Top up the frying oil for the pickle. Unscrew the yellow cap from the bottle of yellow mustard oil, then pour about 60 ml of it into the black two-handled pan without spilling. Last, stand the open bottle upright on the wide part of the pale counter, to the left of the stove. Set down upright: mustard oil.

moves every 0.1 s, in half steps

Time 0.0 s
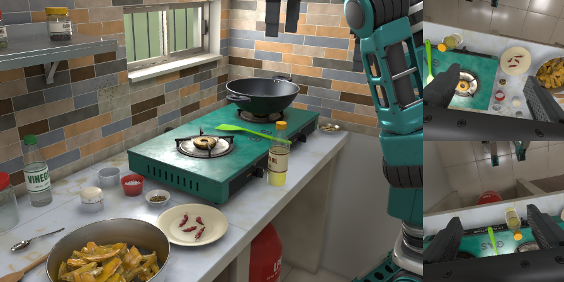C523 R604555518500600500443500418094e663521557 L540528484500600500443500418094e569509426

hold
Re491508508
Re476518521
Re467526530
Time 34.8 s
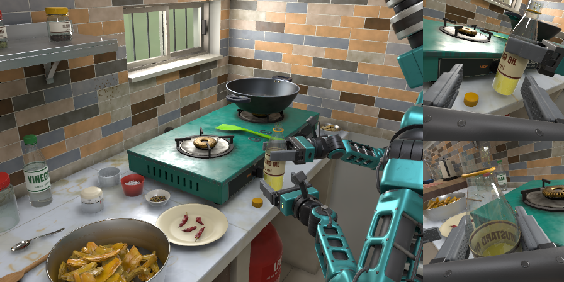C523 R542620518402500482482500598063e661642552 L546628488465501594594494535086e562623364

R501532497 L504486479496484515500
R499518498 L503490486498490510500
hold
R500500500
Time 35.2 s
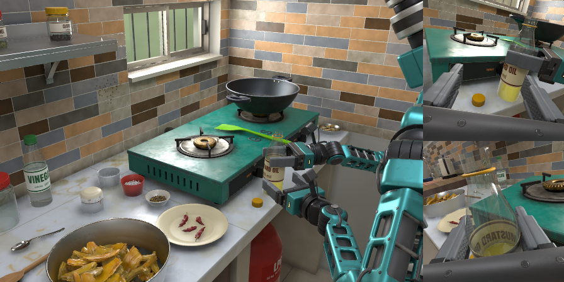C523 R542624517402500482482500598063e663644550 L546626486459500591591500541086e564622362

hold
hold
R500498500502500499526
hold
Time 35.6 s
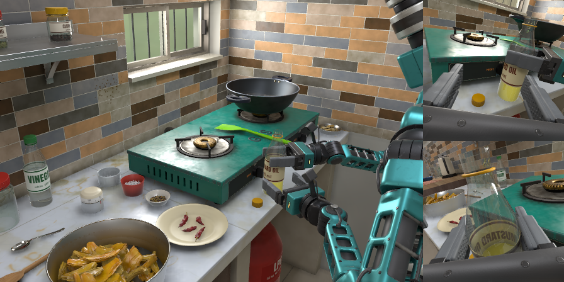C523 R542624517402500482482500598063e663643551 L546626486459500591591500541086e564622362

hold
hold
hold
R500502500
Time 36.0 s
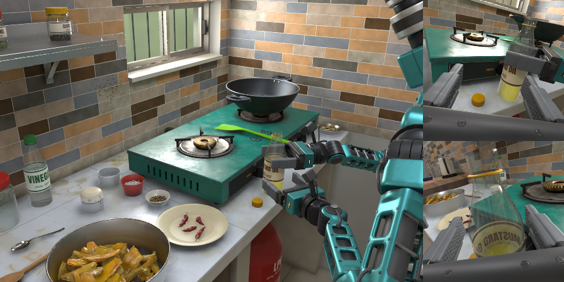C523 R542624517402500482482500598089e663643551 L546626486459500591591500541086e564622362

hold
hold
hold
hold
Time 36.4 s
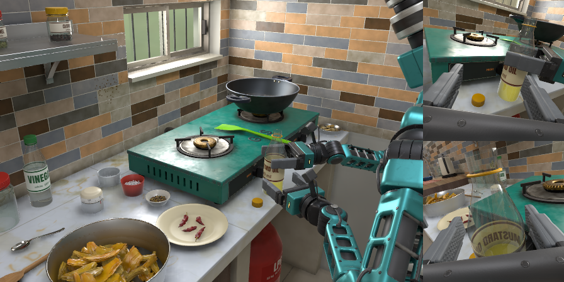C523 R542624517402500482482500598089e663643551 L546626486459500591591500541086e564622362

R503500501
R510500502
R522500506
R542498510
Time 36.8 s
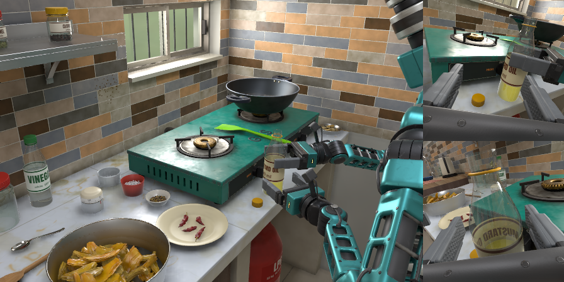C523 R544624518402500482482500598089e665643551 L546626486459500591591500541086e564622362

R560498518
R577496526
R585492535 L502500504
R588490542 L506502513
